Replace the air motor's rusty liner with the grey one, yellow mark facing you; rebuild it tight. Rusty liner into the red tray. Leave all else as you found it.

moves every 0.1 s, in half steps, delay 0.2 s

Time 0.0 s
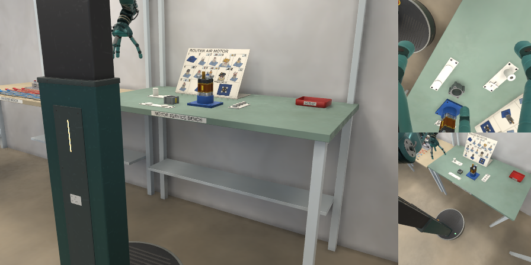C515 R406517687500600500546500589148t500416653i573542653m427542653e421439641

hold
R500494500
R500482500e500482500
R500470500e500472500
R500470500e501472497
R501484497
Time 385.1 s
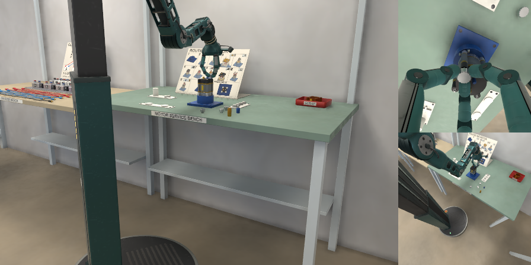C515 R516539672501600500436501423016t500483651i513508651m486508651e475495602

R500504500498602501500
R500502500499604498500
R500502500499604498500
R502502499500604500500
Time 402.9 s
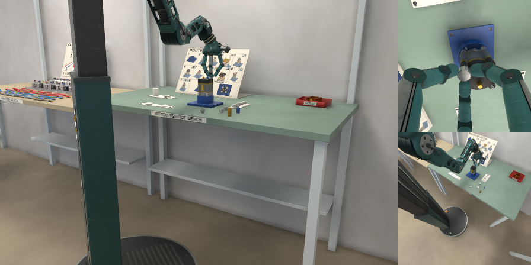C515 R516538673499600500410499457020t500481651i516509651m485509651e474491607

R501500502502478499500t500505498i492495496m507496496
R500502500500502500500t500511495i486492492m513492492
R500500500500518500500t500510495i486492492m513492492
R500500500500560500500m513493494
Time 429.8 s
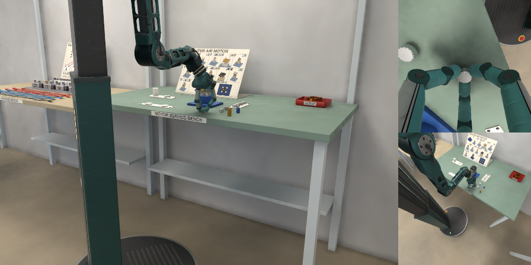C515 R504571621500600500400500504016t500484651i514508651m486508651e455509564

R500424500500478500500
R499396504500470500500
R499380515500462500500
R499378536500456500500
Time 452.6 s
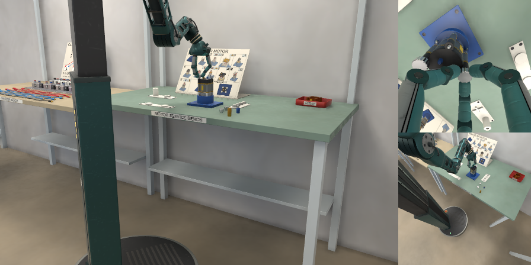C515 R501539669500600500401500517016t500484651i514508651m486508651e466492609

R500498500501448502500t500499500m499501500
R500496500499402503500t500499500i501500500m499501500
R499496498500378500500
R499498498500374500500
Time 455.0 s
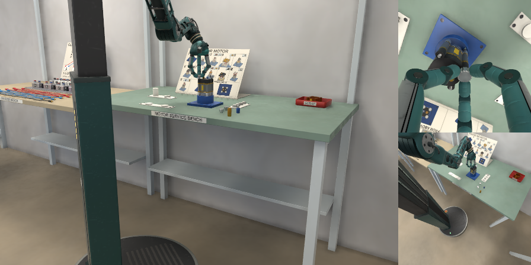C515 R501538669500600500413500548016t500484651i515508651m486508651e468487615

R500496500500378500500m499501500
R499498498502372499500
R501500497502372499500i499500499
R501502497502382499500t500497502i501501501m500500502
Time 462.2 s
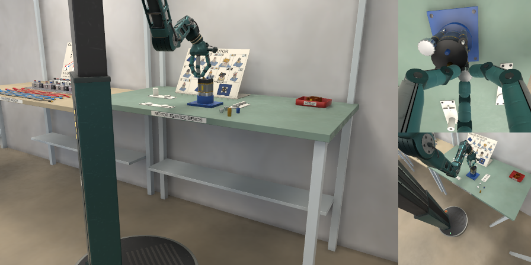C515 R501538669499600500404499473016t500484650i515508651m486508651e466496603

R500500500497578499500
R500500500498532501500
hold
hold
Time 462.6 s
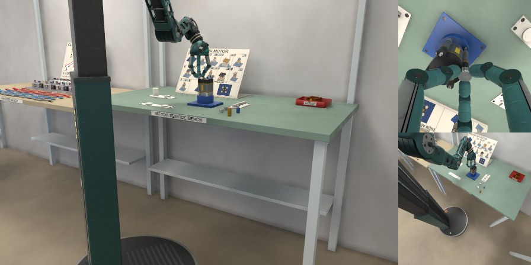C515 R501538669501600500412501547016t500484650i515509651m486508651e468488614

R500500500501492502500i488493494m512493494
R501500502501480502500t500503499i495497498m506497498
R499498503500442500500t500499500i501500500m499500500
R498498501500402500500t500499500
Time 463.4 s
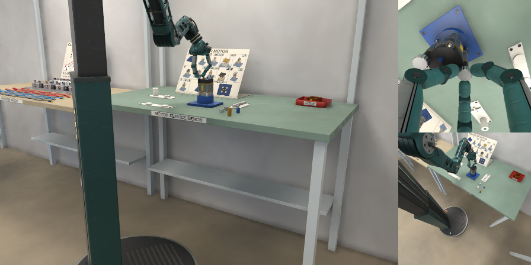C515 R501538669499600499400500503020t500482651i516509651m485509651e466494606

R502502499502426499500t500499500i499500500m501500500
R502502499500474500500t500505498i493496497m507496497
R500502500500502500500t500511496i487492493m513493493
R500502500500516500500t500510496i486492493m514492493
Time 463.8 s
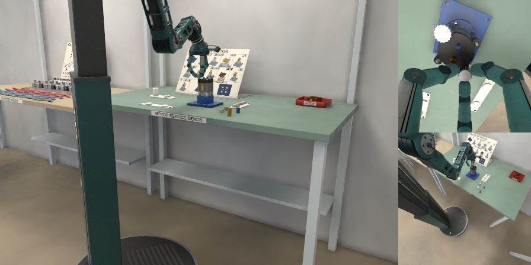C515 R501538669500600500434500425021t500480651i516509652m484509651e467499597

R500500500500556500500t500506497i489494494m511494494
R500500500500598500500t500506497
R500502500500620500500t500507497i489494494m512493494
R500500500500626500500t500508496i488493493m513493493
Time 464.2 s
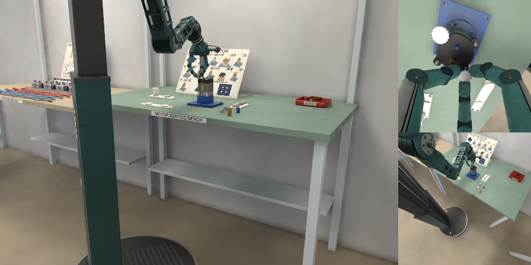C515 R501538669500600500429500430016t500484650i514508651m486508651e466499598

R501500502498628501500
R501500502498618501500t500506497i491495495m510495495
R501500502499570498500t500502500i497498499m503498499
R500500500499512498500t500499500i501500500m499500500
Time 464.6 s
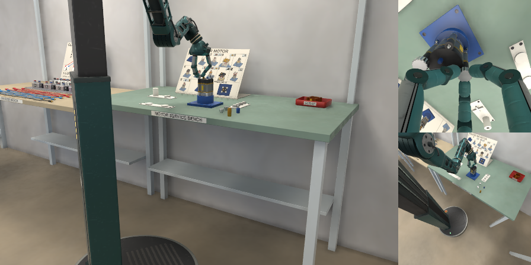C515 R501538669499600500402499517016t500484650i514508651m486508651e466492609

R498498501500448500500t500499500
R500498500501402502500
R500496500501378502500
R502498499500374500500
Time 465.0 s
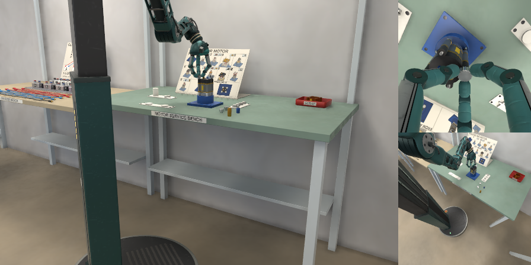C515 R501538669501600500409501541019t500483651i516509651m485509651e467490612

R500500500502372499500
R502502499502382499500t500499501m500500501
R502502499502426499500t500503499i494496498m506497498
R502504499502474499500t500508496i488493494m512493494
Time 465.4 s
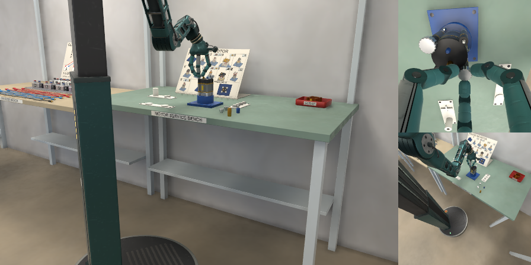C515 R501538669499600499409499460020t500482651i516509651m485509651e466498600

R500504500500502500500
R500502500500516500500t500507497
R500502500500554500500t500508497i487493493m513492493
R500502500500596500500
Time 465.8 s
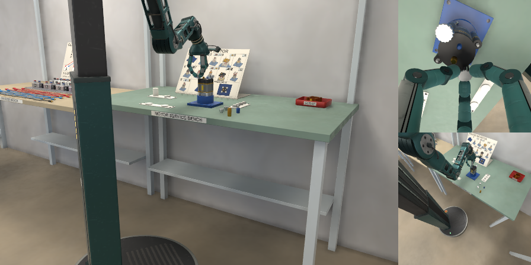C515 R501538669500600500434500425017t500483650i515509651m486508651e467499597

R500502500500622500500
R500502500500626500500
R501502502498628501500
R501502502498618501500
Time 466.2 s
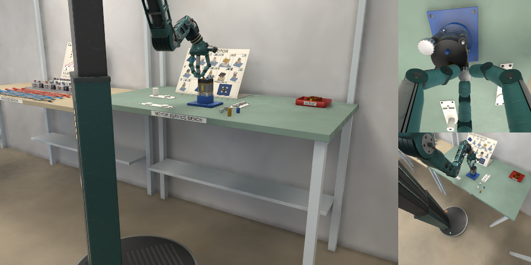C515 R501538669500600500404500473016t500484651i515508650m486508651e465496603

R500500500499576498500
R500500500499532498500
hold
hold
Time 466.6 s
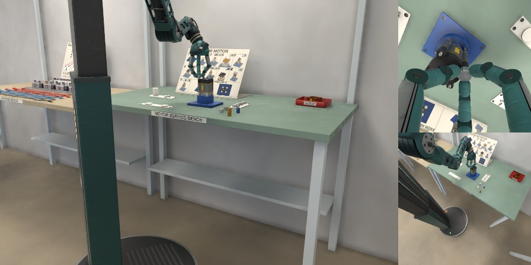C515 R501538669500600500412500547016t500484650i515508650m486508651e468488614

R500502500501492502500t500506497i490495495m510495495
R500500500501480502500t500502499i497498498m503498498
R500500500501442502500t500499500i501500500m499500500
R500498500500402500500t500499500
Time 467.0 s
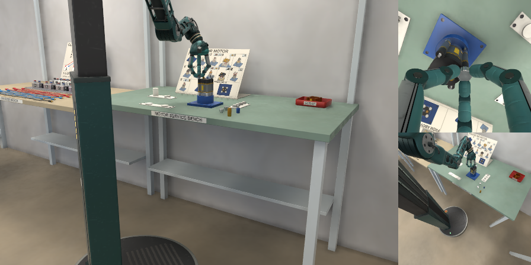C515 R501538669500600500412500548016t500484651i515508650m486508651e468487614

R500496500500378500500
R500496500502374499500
R502500499502374499500
R502502499502382499500t500497501i503502501m500500501
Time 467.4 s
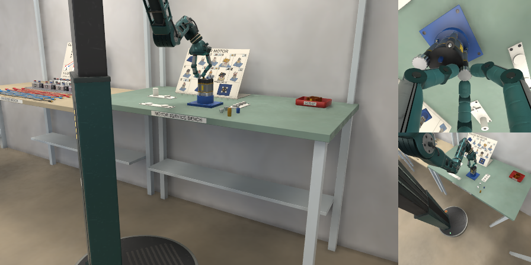C515 R501538669499600499400499491020t500482651i516509651m485509651e466494606

R502504499501426497500t500499500i500500501
R502504499502474499500t500504499i493496498m507496497
R499502498500502500500t500510496i487492494m513493493
R500500500500516500500t500510496i486492493m514492492
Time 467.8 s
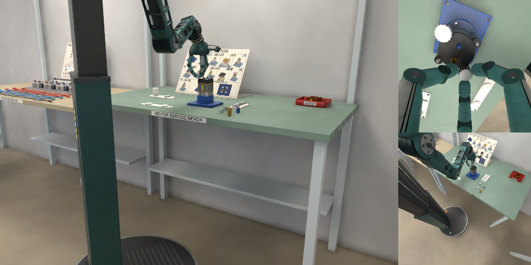C515 R501538669500600500434500425022t500480651i518510652m484509652e467499597

R500500500500556500500t500506497i490494494m511494494
R500500500501598502500t500504499i493496496m508495496
R500500500500620500500t500505498i491495495m510494495
R500500500498626501500t500507497i490494494m511494494
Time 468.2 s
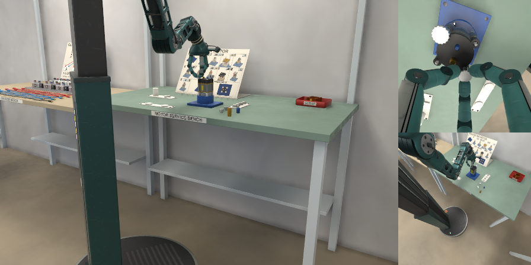C515 R501538669500600500423500436016t500484650i514508651m486508651e466499598

R500500500498628501500t500508496i488493493m513493492
R500500500499618498500t500506497i491495495m510494494
R500498500499570498500t500502500i497498499m503498499
R500498500500512500500t500499500i501500500m499500500
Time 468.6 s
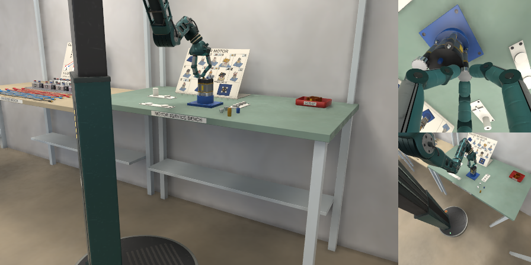C515 R501539669499600500402499517016t500484650i514508651m486508651e466492609

R500496500501448502500t500498500i501501500m499501500
R500496500500402500500
R500496500500378500500
R500498500500374500500
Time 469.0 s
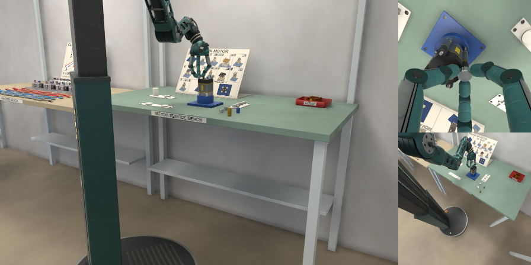C515 R501538669500600500409500541019t500483651i516509651m485509651e467490612

R502500499500374500500
R502502499502382499500t500496501i502501501m500500501
R502504499504426499500t500499501i500500501
R502504499502474499500t500504499i493496497m507496497
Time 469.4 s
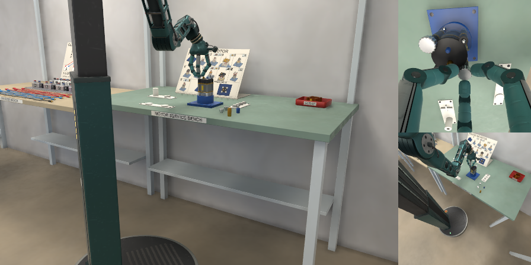C515 R501538669499600499414499450020t500481651i517510651m485509651e466498601

R499504498500502500500t500510496i487492493m513492493
R500500500500516500500t500510495i486492492m514492491
R500500500500554500500t500504498i492496496m509495495
R500500500500596500500
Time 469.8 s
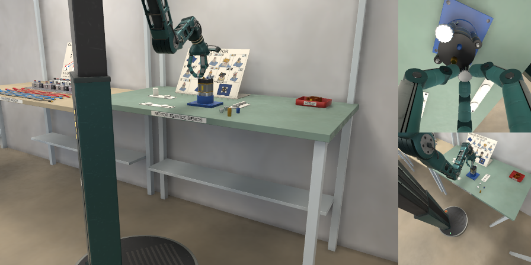C515 R501538669500600500434500425018t500482651i515509651m485509652e467499597

R500500500500622500500i492495496
R500500500500628500500t500506498i490494495m511494495
R500500500500628500500t500507497i488493494m512493493
R501498502500618500500t500508497m513493493
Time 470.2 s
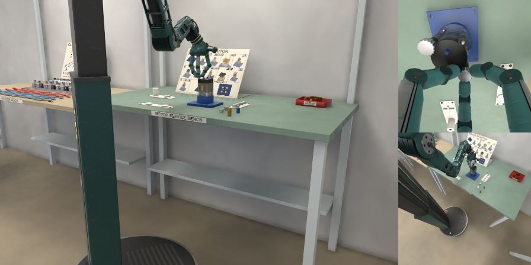C515 R501539669500600500404500473017t500483650i515509651m486508651e465496603

R500498500497576499500
R500498500497530499500
Rt500505497i490494494m511494494
Rt500503498i492496496m508496496
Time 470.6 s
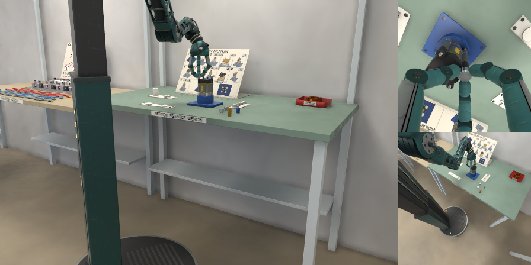C515 R501539669500600500412500547017t500484650i515509651m486508651e468488614

hold
hold
R500500500501494502500t500502499i496498498m504498498
R500498500501482502500t500501500i499500500m501500500
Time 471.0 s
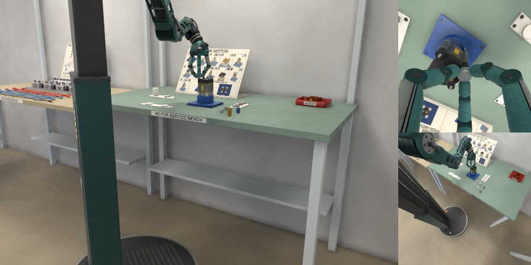C515 R501538669501600500413501549017t500483650i515509651m486508651e468487615

R500498500500442500500t500499500i501500500m499500500
R500496500500402500500
R499496498502378499500
R501498497502374499500
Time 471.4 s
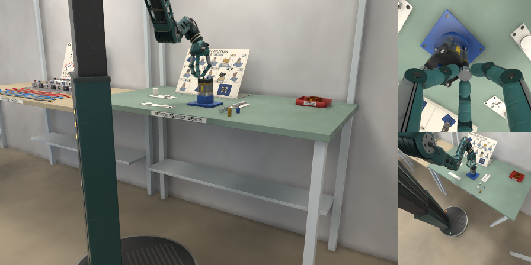C515 R501538669500600499403500524020t500482651i516509651m485509651e467489612

R501502497502374499500t500501500
R502502499500384500500t500496502i500500502m500500502
R502504499502426499500i499499502m498501502
R500504500502474499500i498499501m498501501
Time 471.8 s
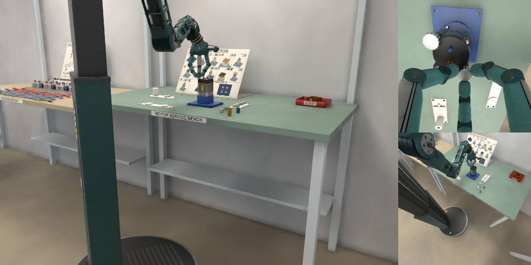C515 R501538669500600500414500449020t500482651i516509651m484509651e466498600

R500504500500502500500t500503500i496498498m505497498
R500502500498516501500t500508497i490494494m511493494
R502502499499554503500t500512495i485491491m516491491
R500500500501598502500t500508496i488493493m513493493
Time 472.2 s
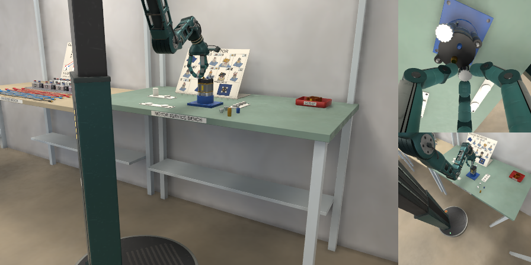C515 R501538669501600500433500426019t500481652i515509652m485509652e467499597

R500500500500622500500m513492493
R501498502499626498500t500509496i486492492m515491491
R501498502499626498500
R501498502499618498500t500506497i490494494m511494494
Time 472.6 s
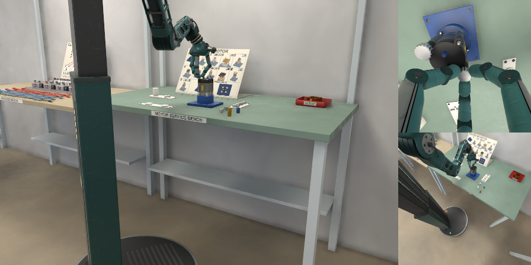C515 R501539669499600500401499484016t500484651i514508651m486508651e466496603

R500498500499572498500t500502499i496498498m504498498
R500498500500514500500t500499500i501500500m499500500
R500496500501448502500t500499500m499501500
R500496500499400503500t500499500i501500500m499501500
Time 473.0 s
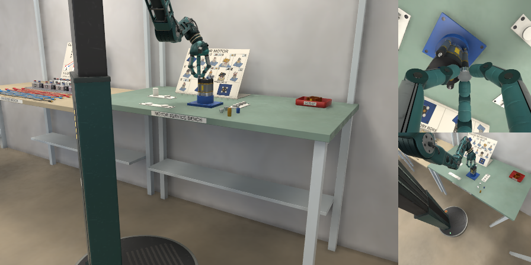C515 R501539669501600500411501547017t500483651i515509651m486508651e467488614

R500496500500378500500
R500498500500374500500
R501502497502374499500
R502502499502382499500t500497502i501501501m501500501
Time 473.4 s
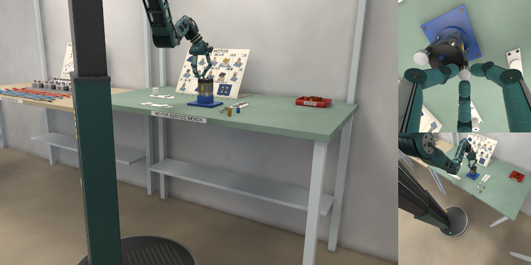C515 R501538669500600500402500481020t500481651i516509652m484509652e466494606

R502502499502426499500t500500501i498499499m502499499
R502502499t500505498i491495496m508495496
R500504500500502500500t500511495i485491492m514492492
R500502500500516500500t500510495i485491492m515491492
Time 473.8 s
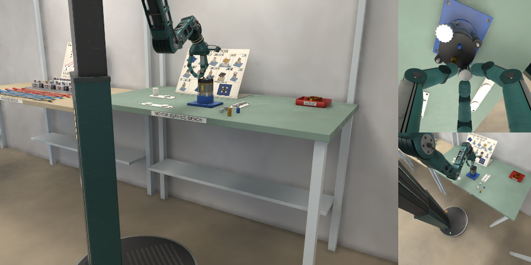C515 R501538669500600500433500425022t500480652i517510652m484509652e467499597

R500502500500554500500t500505498i490495495m510494495
R500502500500596500500
R500500500500622500500
R501500502500628500500t500506497i489494494m511494494
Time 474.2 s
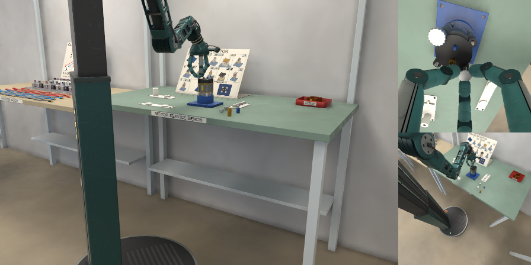C515 R501538669500600500423500436016t500484651i514508651m486508651e466499598

R501500502500628500500t500508496i488493493m512493493
R501500502499618498500t500509496i487492493m513492493
R502500499497576499500
R502500499498532501500
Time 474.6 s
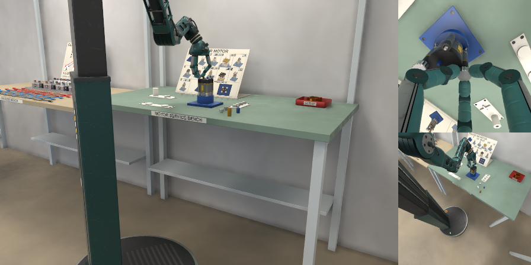C515 R501538669500600501404500528016t500483651i514508651m486508651e466492609

hold
hold
R500500500500494500500t500506497i490494495m510494495
R500500500500480500500t500502499i497498498m504498498
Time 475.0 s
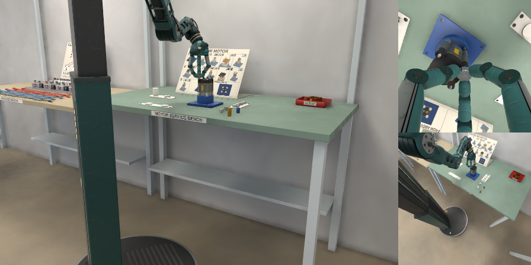C515 R501538669500600500413501550016t500484651i514508651m486508651e468487615

R500498500501442502500t500499500i501500500m499500500
R500496500501402502500t500499500
R500496500500378500500i501500500m499500500
R501498497502374499500
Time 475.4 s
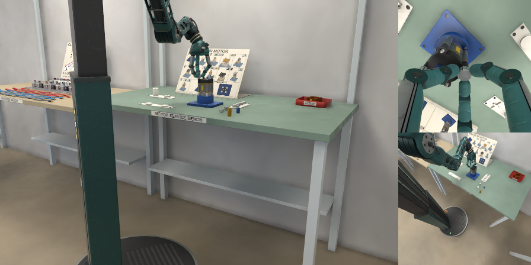C515 R501538669499600500403500524019t500482651i516509651m485509651e467490612

R501500497502374499500
R502502499502382499500t500497501i502501501m500500501
R503504501502426499500t500500501i498499499m502499499
Rt500506498i492495496m508495496
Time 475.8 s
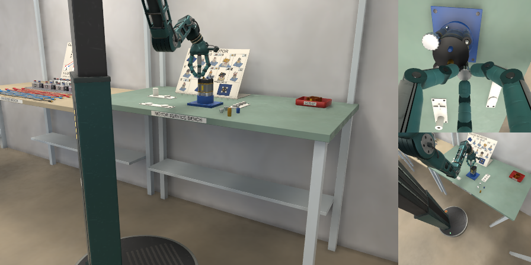C515 R501538669500600500420500441020t500481651i516509651m484509651e466498600

R499504498500502500500t500511495i486492492m514492492
R500502500500516500500t500510495i486492493m515492492
R500502500501556502500t500504498i492495496m509495495
R499500498501598502500m509495496
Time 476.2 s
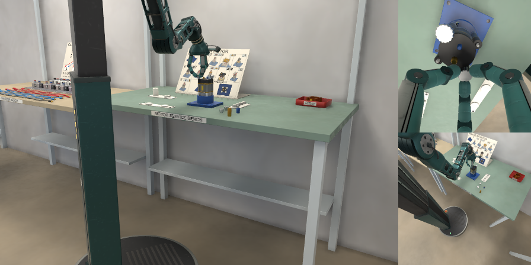C515 R501538669501600500433501426017t500484650i515509650m485508651e467499597

R500500500498620501500i491495495m510494495
R501500502497626499500t500507497i490494495m511494494
R501500502499628498500
R501500502499620498500t500509496i489494494m513493493
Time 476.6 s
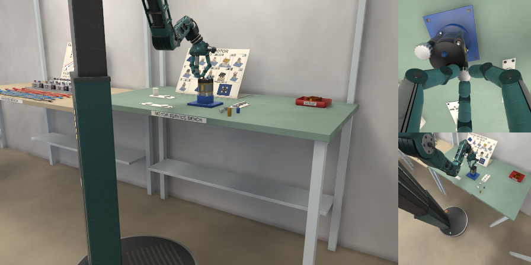C515 R501538669499600500401499483016t500483651i514508650m486508651e466496603

R503500501500578500500i488493494
R503500501498532501500
hold
hold
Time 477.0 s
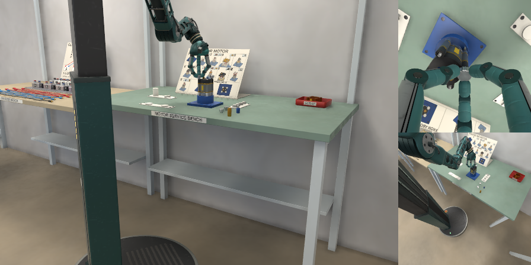C515 R501538669501600500413500549016t500484651i514508650m486508650e467488614

R500498500t500506497i491495495m509494495
R500496500t500502499i497498499m503498499
Rt500499500i501500500m499500500
R500492500t500499500
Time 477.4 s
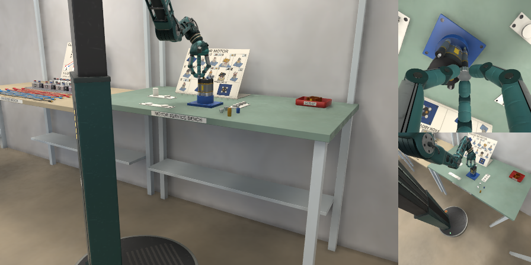C515 R501538669500600500413500549016t500483651i514508651m486508651e468487615

R500482500
R505472496500496500500
R525470473500492500500t500496500i503502500m496502500
R551474445500490500500t500494501i505503501m495503501
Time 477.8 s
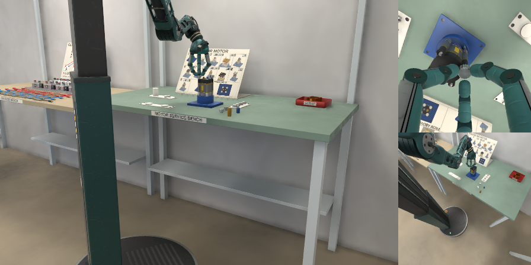C515 R501536669500600500413500549019t500482651i515509651m485509651e468487615

R574486418500492500500i505503501m495503501
R587496406500492500500t500497501i504502501m496502501
R589514401500494500500t500498501
R585534406500494500500
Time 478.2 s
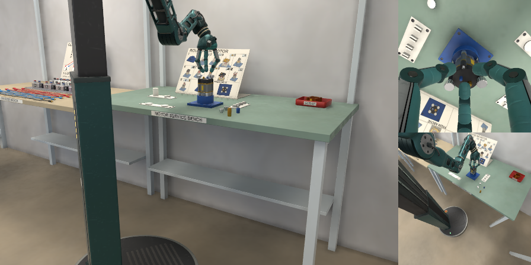C515 R510531660500600500410500544028t500477652i519511651m481511651e471492608

R571566422500492500500
R556592439499490498500
R533606461499492498500
R516604480499494498500
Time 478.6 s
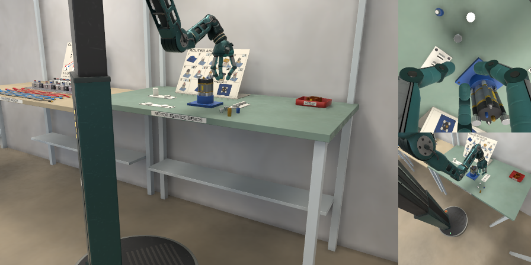C515 R528541640499600500408499539033t500475652i521512652m479512652e476498595

R504580494
R500552500500498500500
R499522503502498499500
R501508502
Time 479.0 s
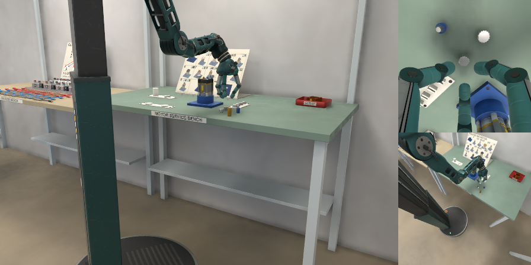C515 R532559636500600500406500535033t500475652i521512652m479512652e475501589

hold
hold
R500510500
R499524498
